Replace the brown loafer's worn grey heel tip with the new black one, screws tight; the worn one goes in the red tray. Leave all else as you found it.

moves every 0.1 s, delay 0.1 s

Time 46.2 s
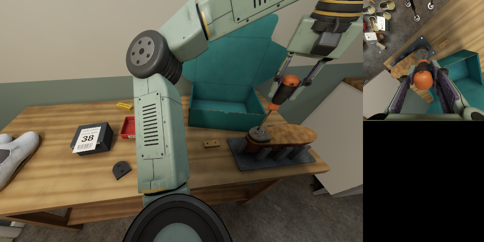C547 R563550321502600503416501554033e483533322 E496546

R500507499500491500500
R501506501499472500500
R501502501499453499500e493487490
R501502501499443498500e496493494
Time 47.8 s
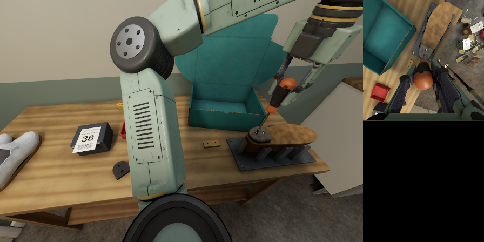C547 R562551321502600503569501427033e479527317 E496546

R499502500498440498500e498501501
R499502500499440498500e498502501
R499502500499441499500e498502501
R500502500499440498500e499501500
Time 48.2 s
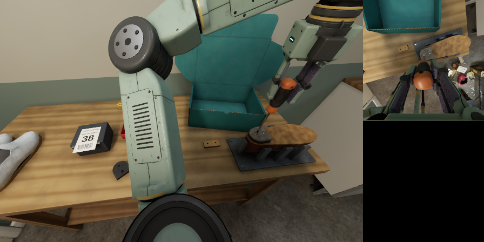C547 R562551321502600503600498506033e478527317 E496546

R500502499498441498500e499501500
R500502499498441498500e499501501
R500502499499444498500e499501501
R500502500499464499500
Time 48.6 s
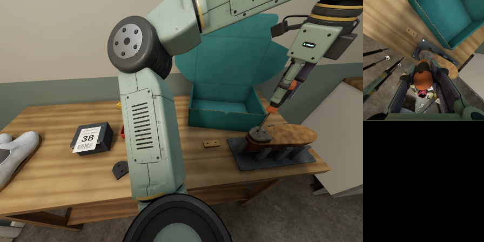C547 R562551321502600503561497579033e478527317 E496546

hold
Re500503502
hold
hold
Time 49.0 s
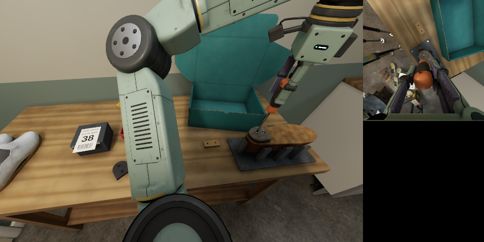C547 R562551321502600503542497591033e478527316 E496546

R500498500500503500500
R500494500500509500500
R500494501500525501500
R500497501501543501500
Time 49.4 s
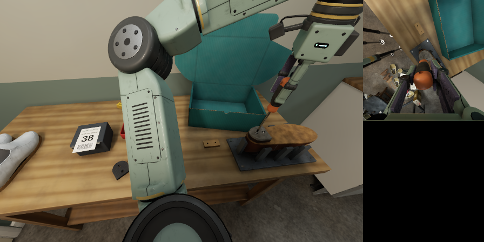C547 R562549321502600502551497586032e479528318 E496546

R500500502501551501500e508516513
R499500502501552502500e504507506
R499499501502552502500e501501501
R500499501502552501500e499499499
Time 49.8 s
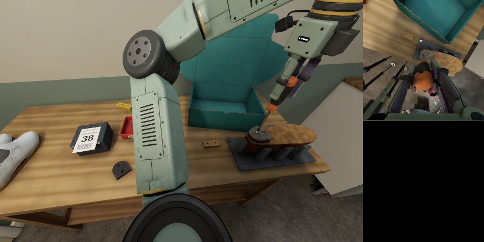C547 R561549321502600502593497537032e482533321 E496546

R500500501501553501500e499500499
R500500501501554501500e499500500
R500500501501553501500e499500500
R500500501501552501500e499499500
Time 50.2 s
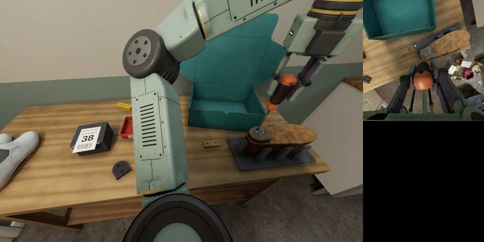C547 R561549322502600502592499460033e481532321 E496546

R499500501501553502500e500500500
R500500500502553502500e500500500
R501500500501553501500e500500500
R501499499501552501500e500500500
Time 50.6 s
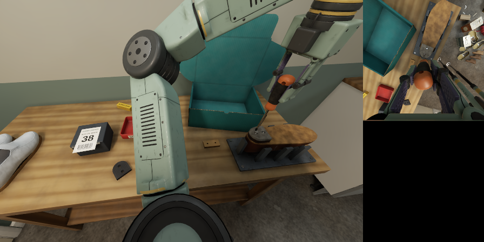C547 R561549322502600503537502407033e481533321 E496546

R500499499501552501500e500500500
R500500499501551501500e500500500
R500500500501537501500e500500500
R500500500501520501500
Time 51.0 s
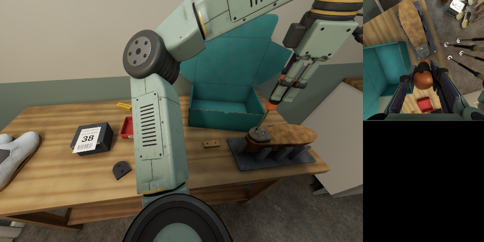C547 R562549322502600502456503410033e481533321 E496546

Re501499499
R501500500500502500500
hold
hold
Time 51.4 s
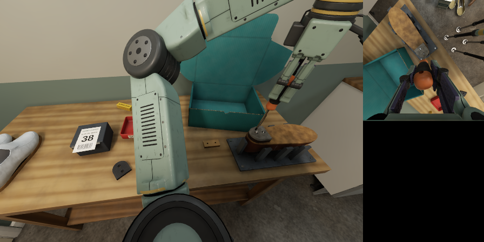C547 R562549322502600503446503416033e482532321 E496546

R503500498500500500500
R505501496
R504504497500497500500
R501507499500491500500
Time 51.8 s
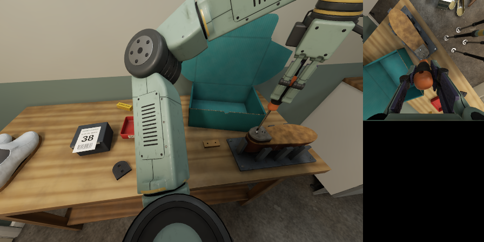C547 R563550321502600503446503416032e483532321 E496546

R499506501499474499500
R499502501499456498500e492490492
R499502501499447499500e495494495
R500502502498446499500e498497497
